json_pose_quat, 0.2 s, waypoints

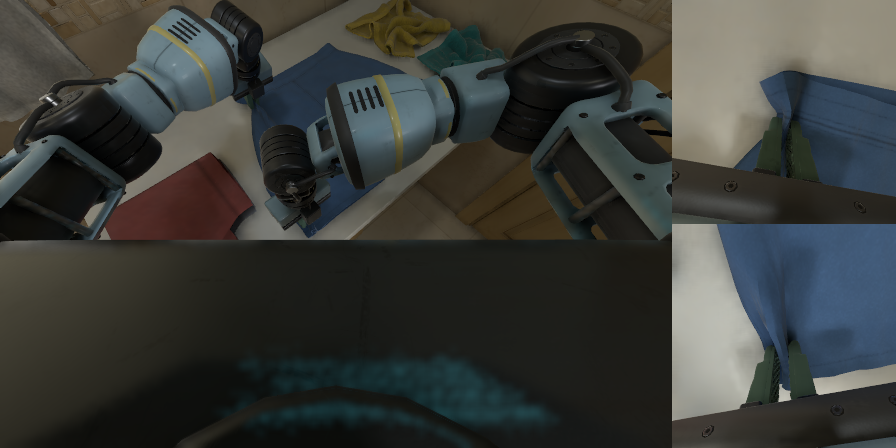R 370 67 794, 0 1 -100, 65 -76 0, 11. L 724 232 797, 26 22 -94, 65 -76 0, 7. Base. Head 0 69. Camera 179 0 1256, 36 0 -93, 0 -100 0
{"right": {"position": [0.370, 0.067, 0.794], "rotation": [0.003, -0.939, -0.345, -0.003], "gripper": 0.011}, "left": {"position": [0.724, 0.232, 0.797], "rotation": [0.060, -0.925, -0.338, -0.162], "gripper": 0.007}, "base": [0.000, 0.000, 0.000], "head": [-0.001, 1.198]}

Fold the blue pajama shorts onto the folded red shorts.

{"right": {"position": [0.370, 0.065, 0.790], "rotation": [0.002, -0.939, -0.345, -0.001], "gripper": 0.006}, "left": {"position": [0.725, 0.232, 0.793]}, "head": [-0.001, 1.197]}
